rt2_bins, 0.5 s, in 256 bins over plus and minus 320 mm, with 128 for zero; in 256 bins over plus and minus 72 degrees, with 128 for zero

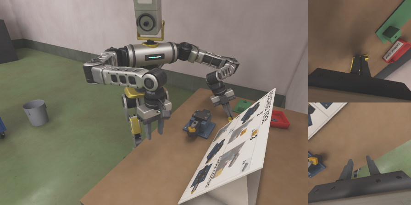R 565 -175 114, 0 1 -100, 24 -97 -1, 40. L 457 287 26, 44 33 -84, 36 79 50, 4. Base. Camera 1029 -356 524, -81 31 -49, 36 93 1

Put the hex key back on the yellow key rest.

0 128 128 128 128 128 128 163 128 128 127 128 128 128 211 128 128 128
